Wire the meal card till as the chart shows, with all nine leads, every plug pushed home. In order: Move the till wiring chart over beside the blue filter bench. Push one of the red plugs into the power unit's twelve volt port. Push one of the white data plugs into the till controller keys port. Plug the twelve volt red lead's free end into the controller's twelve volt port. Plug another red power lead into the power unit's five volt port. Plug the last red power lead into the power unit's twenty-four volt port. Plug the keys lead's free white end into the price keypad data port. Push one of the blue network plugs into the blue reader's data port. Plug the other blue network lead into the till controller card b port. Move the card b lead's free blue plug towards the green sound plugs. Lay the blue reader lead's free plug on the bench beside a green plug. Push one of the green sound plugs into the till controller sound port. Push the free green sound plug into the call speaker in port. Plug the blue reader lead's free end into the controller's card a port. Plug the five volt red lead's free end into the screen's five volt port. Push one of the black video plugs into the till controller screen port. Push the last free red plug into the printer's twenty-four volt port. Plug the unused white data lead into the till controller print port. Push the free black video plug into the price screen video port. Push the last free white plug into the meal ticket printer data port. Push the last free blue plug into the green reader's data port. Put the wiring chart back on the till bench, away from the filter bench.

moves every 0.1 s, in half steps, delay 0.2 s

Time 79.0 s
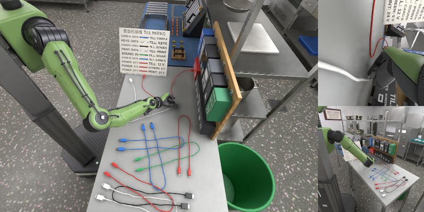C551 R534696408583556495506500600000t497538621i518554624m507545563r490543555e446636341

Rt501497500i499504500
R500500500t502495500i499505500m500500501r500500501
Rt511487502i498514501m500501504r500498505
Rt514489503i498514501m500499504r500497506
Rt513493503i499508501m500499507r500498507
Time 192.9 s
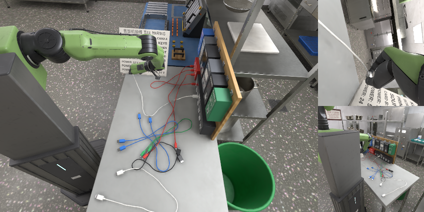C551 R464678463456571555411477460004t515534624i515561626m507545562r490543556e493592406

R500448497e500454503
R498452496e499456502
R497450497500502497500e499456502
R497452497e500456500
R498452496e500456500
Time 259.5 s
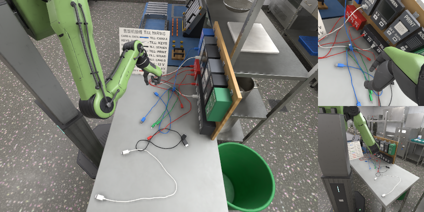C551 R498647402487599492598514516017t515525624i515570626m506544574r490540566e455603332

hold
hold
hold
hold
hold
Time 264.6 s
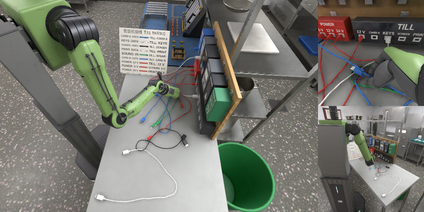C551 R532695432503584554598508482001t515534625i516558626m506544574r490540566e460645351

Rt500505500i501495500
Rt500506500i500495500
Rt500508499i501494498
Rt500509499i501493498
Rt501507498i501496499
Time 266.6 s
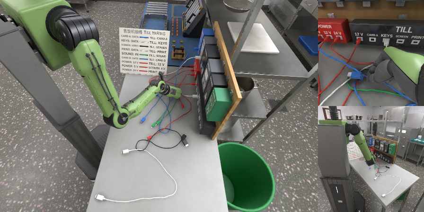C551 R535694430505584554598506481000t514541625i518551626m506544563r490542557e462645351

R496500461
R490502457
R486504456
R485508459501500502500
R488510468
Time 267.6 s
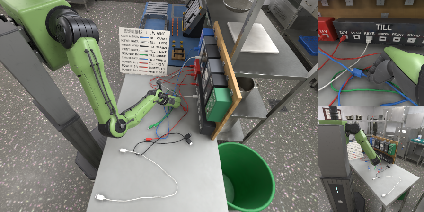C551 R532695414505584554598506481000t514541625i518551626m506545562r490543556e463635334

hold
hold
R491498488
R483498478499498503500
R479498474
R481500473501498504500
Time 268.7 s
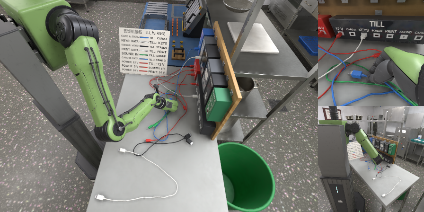C551 R527695407502584554598509482000t514541625i518551626m506545563r490543556e463629326

Rt501489500i498512500m500500509
Rt502490500i498511499m500500502r500499505
Rt501496500i499508500m500500502
Rt500499500i499506500
R500500500t500497500i499508500
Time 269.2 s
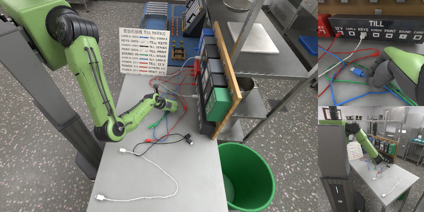C551 R527695407502584554598509482007t515531624i515562625m506544572r490541564e463629326

R499494498i499508500r500500501
R499486496i499507500
R496476491i500500501
R496472489i500496501
R497482493
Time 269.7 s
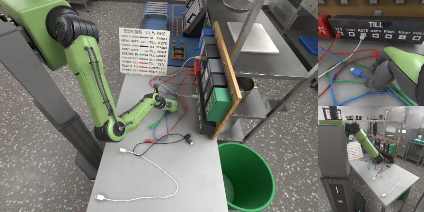C551 R527694406502584554598509482014t515528624i515571625m506544574r490541566e464627325

Ri500496500
R498500501500500500500
R498500501
R500496500t500497500i500503500
R505480502494494496500i500503500
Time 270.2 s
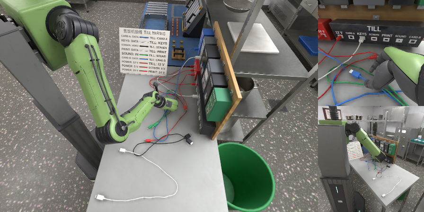C551 R526690405502584554598509482013t515527624i515567625m506543574r490541566e467622322

R509470507488490492500
R507492508489492493500
R503522503495496498500
R501522502
hold
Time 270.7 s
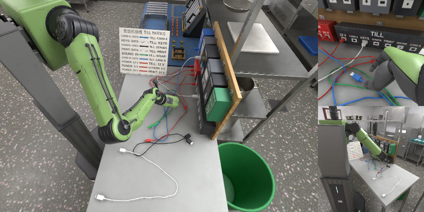C551 R527688405503588548599504487017t515525624i515569626m506544574r490541566e468623323

hold
R500500500
R501502502t500501500i500499500
R503510518499500498500t500505499i500495499m500500499r500500499
R504516535t500503500i500497500m499500500r500499500
R506518538t501505499i501495499m500500499r500500499
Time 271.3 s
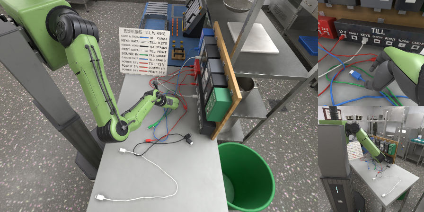C551 R528690406503588548599504487016t515525624i515569625m506544574r490541566e466626325

R505518530t500500501i500500501m500500501r500500501
R503516518t500504499i500495499m501500500r500500499
R502514510t500501500i500498500m500500501r500500501
R502510506t500504500i500495500
R501506504t500502501
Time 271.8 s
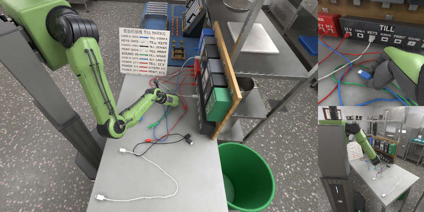C551 R529695414503588548599503487008t515530624i516563625m507543574r490540566e462635334

Rt500498500i500502500
Rt500504499i500497499m500500499r500500499
Rt501510497i501491497m500500497r500500497
Rt501515496i502487496
R498506501t501513496m500500497r500500497
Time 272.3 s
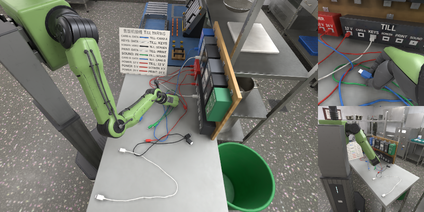C551 R529695414504588548599503487007t515530624i516561625m506544574r490540566e462636334

Rt501514496i502487496m500500497r500500497
R498504501t501517494i502484494m500500497r500500497
R498500501500500500500t502523491i504478490m500500497r500500497
R497492499t503524491i505477490m500500497r500500497
R497478499t503521493i504479492m500500497
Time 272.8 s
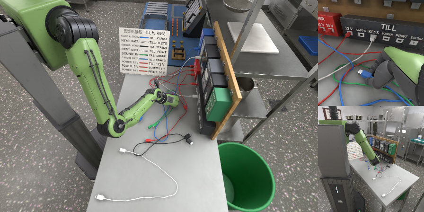C551 R529695414504588548599503487003t515533624i516559625m506544569r490540561e462636334

R497468499499500498500t502513496i502487495m500500497r500501497
R498462501t502510497i502490497m500500497
R498462501501502497500m500500497
R500476500m500501498r500501499
Rt502510497
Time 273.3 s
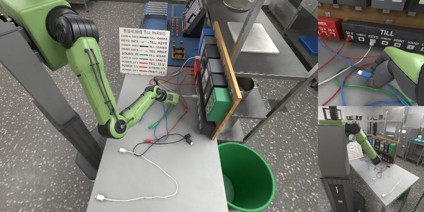C551 R529689414505588548599502487003t514533624i516559625m507544565r490541557e464633332

hold
hold
R503474501500508500500
R504450499501516502500
R506452493501524504500
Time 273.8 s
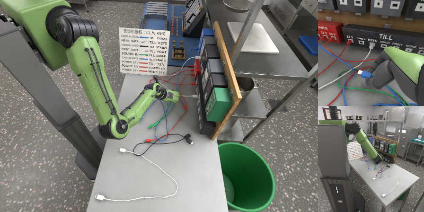C551 R529684414506587548599502484004t515533624i516560625m507545563r490542556e467631330

R508468486503530507500
R509484479503534507500
R511496472501534508500
R511500468500534506500
R514500463500534506500
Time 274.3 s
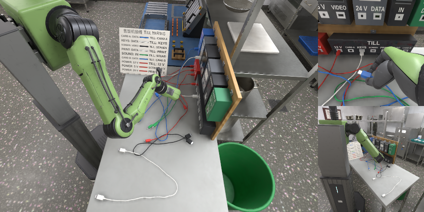C551 R532677410515587547590508458004t515533624i516560625m507545563r490542556e471629330

R514500458500534504500
R514500456499534503500
R512502457499536503500
R510502458498536501500t503510497i501489496r499501499
R509502456498534501500
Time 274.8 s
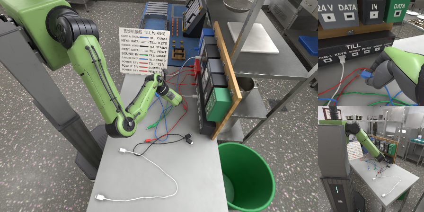C551 R536677398526588540571510431004t515533624i516560625m507545563r490542556e473627330

R511502455497534499500
R515502454497534497500
R515502454499534496500
R512504453499534496500
R508506452497536497500
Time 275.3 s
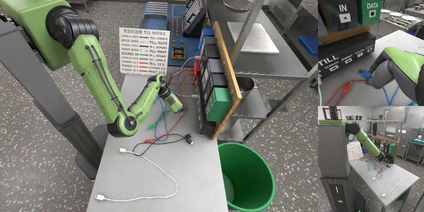C551 R539678386539588528545508411004t516533624i516560625m507545563r489543555e475626330

R505508451495536498500
R501512452495534498500
R503516452493532498500
R510518453493530498500
R527516464495524498500t500510497
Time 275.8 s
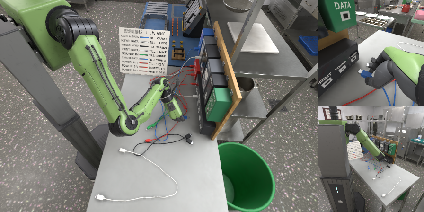C551 R541681372548587510514503401004t516533624i516560625m507545563r489543555e476628332

R540514474495516498500
R529506487
hold
R499498498
hold
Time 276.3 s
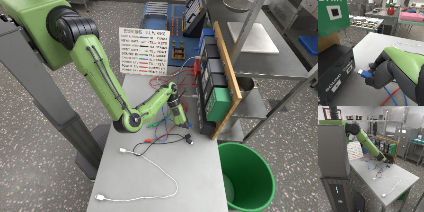C551 R548684366550587500502500400004t516533624i516560625m507545563r489543555e478629335

hold
R516502498497492503500
R530504495494486507500
R529502498495490504500
R521502499
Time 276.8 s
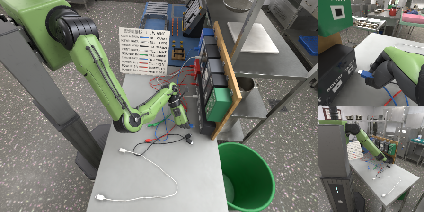C551 R550684365549587501506498400004t515533624i516560625m507545563r489543555e479628335

R515500501
R511500500
R508500499
R506500500
R506498500
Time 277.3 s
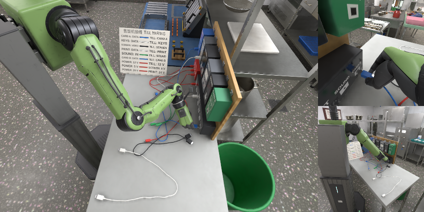C551 R555685365547588501508497400004t515533624i516560625m507545563r489543555e481628337

R506498500
R506500500
hold
R500500500
hold
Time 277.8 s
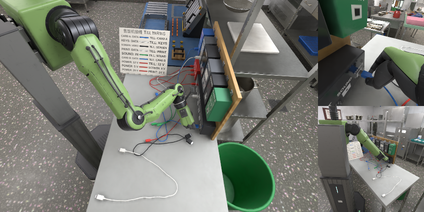C551 R556685365548588501508497400004t515533624i516559625m507545563r489543555e482628338

hold
R504500500
R507498502
R510498503t502511497i502488496
R511500502t503514496i503485494
R511500502t503516495i503482493
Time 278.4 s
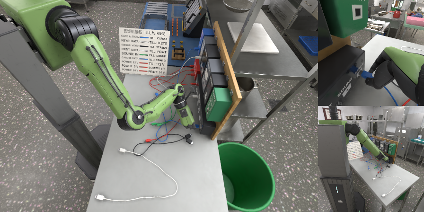C551 R556685365548588501508496400004t514533624i516560625m507545563r489543555e482628338

R512500504t503519494i504480492
Rt503522492i504478491
Rt504524491i504476489
Ri502475488
hold
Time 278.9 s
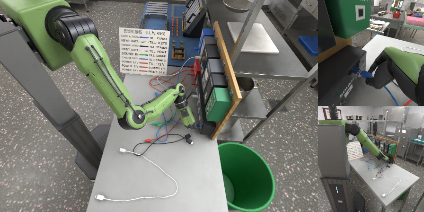C551 R557685365547588501508496400003t514534624i518560625m507545563r489543555e482629339

Rt505524490i503474487
R513498506t505525490i503473487
R516498509502498499500
R515498507t506525489
R517498506
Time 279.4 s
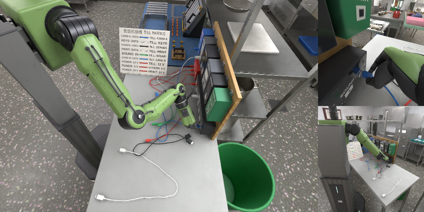C551 R558684365547588501508497400003t514534624i516559625m507545563r489543555e483629339

R520498507
R521500509
Rt504526489
hold
R517498506
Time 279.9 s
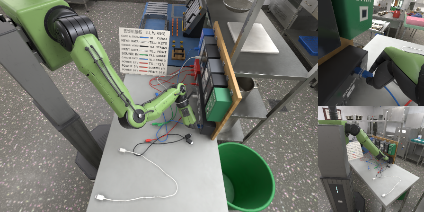C551 R559684365547588501507497400002t514535623i516560625m507545563r489543555e483629340

R515498507
hold
hold
R515500507
R517502504
hold
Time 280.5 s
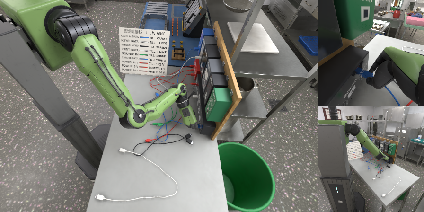C551 R559685365547588501507497400002t513535623i516560625m507545563r489543555e483629341

R517502504
hold
R515502505t504519493i504479492
R506500504500500500500t501507498i501492498
R497498503t500499500i500501500
R496498501t500498500i499502500
R498498501500500500500t500496500i500502500
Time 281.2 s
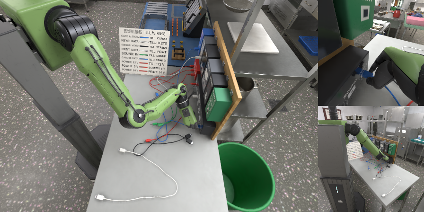C551 R559685365547588501507497400003t513535623i516561626m507545563r489543555e483629341

Rt500496500i500502499
Ri500502499
Rt500498500
Rt501498500m500499503r500499503
R496496500t501497501m500499507r501497506
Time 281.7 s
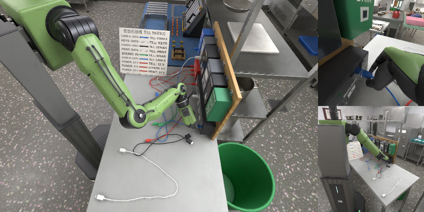C551 R559684365547588500507496400009t513530623i515565625m507545563r489543555e483629340

R491490499499500498500t502498501i500500501m500498507r501498507
R485482499497500499500t501498501m500500504r501498506
R479476501496500500500m500500502r500500505
R471472507496494500500t501497501i500502500m500500502
R461472517496480501500t501497500
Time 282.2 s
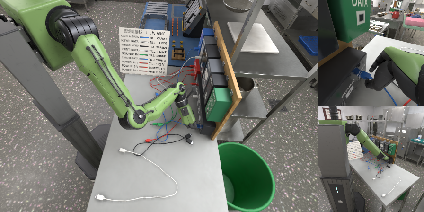C551 R556682365548588499507495400013t514527624i515567626m507543570r490540563e483628338

R456478529498466505500m500500502
R453490545500454511500m500500502
R453498558501448515500
R456504564503448514500m499501502
R454506566505448513500
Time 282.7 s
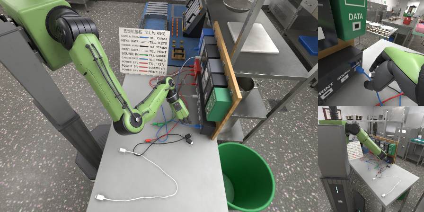C551 R545676373542590510535494407017t515524624i515569626m507543573r490541566e479623329

R452506565506446511500
R449506564508446510500
R445508563507446508500
R444512566509446507500
R444514568510446505500
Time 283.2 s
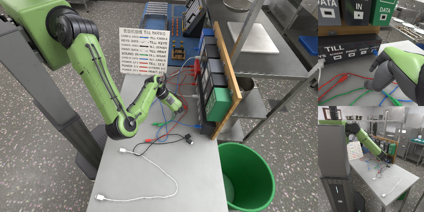C551 R531678392522593531576503435017t515524624i515569626m506544574r490541566e473623325

R446518572513448501500
R446524573516448498500
R448524566517450494500
R449520551515452490500
R454524532513458489500
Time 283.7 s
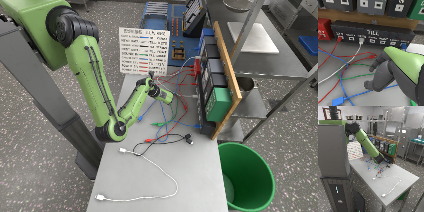C551 R516682411501589547598509481017t515524624i515569626m506544574r490541566e461629325

R463540514507470491500
R476538505504482494500
R489520500
R497504499500498500500
hold
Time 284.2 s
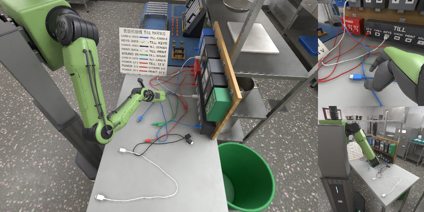C551 R507689418493585552599501510017t515524624i515569626m506544574r490541566e452632326

hold
R502510516499502498500
R503518535
R501520538
R502518527
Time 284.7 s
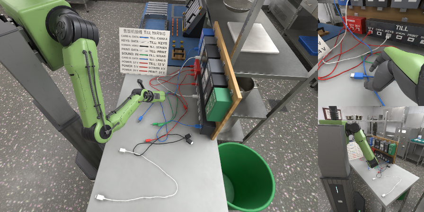C551 R507692421494585552599500510017t515524624i515569626m506544574r490541566e448636331

R502516516
R502512510t500504500i500495499
R500510506i500494500
R500510504498500501500t500504500
Rt500504500i500496500
